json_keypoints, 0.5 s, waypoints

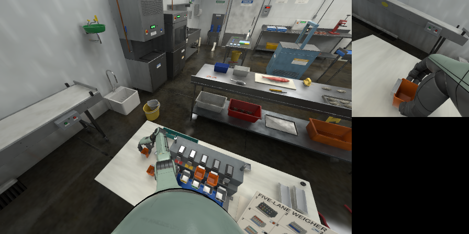R 606 286 78, -24 9 -97, 32 95 0, 50, tips 19 21 149, 31 90 150, 9 89 150, -13 49 70. Base. Head 3 45. Camera 112 4 995, 71 3 -71, 5 -100 0
{"arm": {"points": [634.9, 276.0, 194.2, 594.6, 253.3, 78.1, 617.1, 319.4, 78.4], "thumb": [19.4, 20.5, 148.7], "index": [30.6, 89.7, 150.0], "middle": [8.5, 89.3, 149.7], "ring": [-13.1, 49.3, 70.5]}, "base": [0.0, 0.0, 0.000], "head": [0.048, 0.787]}

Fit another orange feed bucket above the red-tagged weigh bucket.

{"arm": {"points": [628.1, 301.8, 270.2, 587.0, 293.5, 154.5, 615.3, 340.5, 154.1], "thumb": [20.6, 36.2, 146.6], "index": [29.7, 81.4, 148.8], "middle": [8.3, 81.9, 147.8], "ring": [-13.6, 50.4, 67.7]}, "base": [0.1, 0.0, 0.000], "head": [0.046, 0.787]}
